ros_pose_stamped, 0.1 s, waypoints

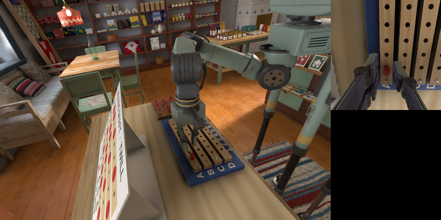R 591 289 103, 0 0 -100, -94 -33 0, 23. Base. Camera 604 661 472, 11 -83 -54, -99 -6 -11
pose: {position: {x: 0.5911, y: 0.2886, z: 0.1031}, orientation: {x: -0.816, y: 0.578, z: -0.002, w: 0.001}}
gripper: {position: 0.0226}
base: {forward: 0.0000, left: 0.0000, turn_left: 0.000}

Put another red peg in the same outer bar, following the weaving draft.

pose: {position: {x: 0.6199, y: 0.2213, z: 0.1080}, orientation: {x: -0.817, y: 0.577, z: 0.001, w: 0.000}}
base: {forward: 0.0002, left: 0.0002, turn_left: 0.000}
